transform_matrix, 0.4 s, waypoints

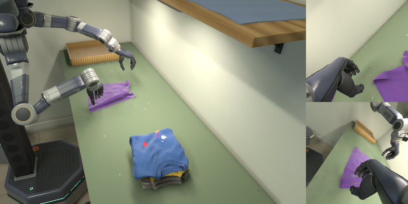R 376 -202 846, 1 7 -100, 17 98 7, 36, tips 15 21 124, 21 72 125, 4 72 125, -12 72 121, -28 74 109. L 622 66 872, 5 0 -100, -99 14 -5, 36, tips 15 -21 124, 21 -72 125, 4 -72 126, -12 -73 121, -27 -75 109. Base. Camera 336 -1324 1563, 26 79 -56, 95 -30 1
right matrix: -0.985 0.175 0.014 0.376 0.175 0.982 0.072 -0.202 -0.001 0.073 -0.997 0.846; gripper: 0.036; thumb: 0.015 0.021 0.124; index: 0.021 0.072 0.125; middle: 0.004 0.072 0.125; ring: -0.012 0.072 0.121; little: -0.028 0.074 0.109
left matrix: -0.139 -0.989 0.045 0.622 -0.990 0.139 -0.003 0.066 -0.003 -0.045 -0.999 0.872; gripper: 0.036; thumb: 0.015 -0.021 0.124; index: 0.021 -0.072 0.125; middle: 0.004 -0.072 0.126; ring: -0.012 -0.073 0.121; little: -0.027 -0.075 0.109
base: 0.000 0.000 0.000

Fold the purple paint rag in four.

right matrix: -0.807 0.590 0.021 0.486 0.591 0.806 0.030 -0.201 0.001 0.037 -0.999 0.879; index: 0.021 0.073 0.125; ring: -0.012 0.073 0.121; little: -0.028 0.075 0.109
left matrix: -0.135 -0.991 0.003 0.619 -0.991 0.135 -0.004 0.037 0.003 -0.003 -1.000 0.853; thumb: 0.015 -0.021 0.125; middle: 0.004 -0.071 0.125
